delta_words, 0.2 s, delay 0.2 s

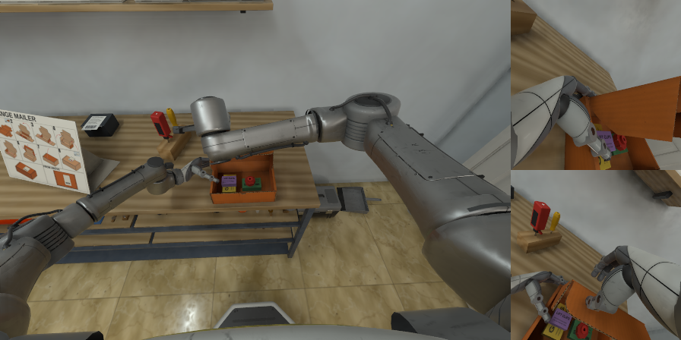R -121 450 506, -1 99 13, -4 -13 99, 41, tips 14 23 134, 25 81 136, 6 81 135, -11 81 131. L -152 629 530, 98 21 -4, 0 -17 -98, 104, tips 9 10 133, 24 -108 136, 7 -113 135, -11 -113 131. Base. Head -3 50. Camera 1505, 0 77 64, 100 0 0

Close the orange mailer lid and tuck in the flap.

R right 2 down 42 near 45 tipaway 2 open 4t499496501i500500500m500500500r500501500 L down 1 tipaway 0t500499501i500496498m500501500r500501500 B500500500 E499500
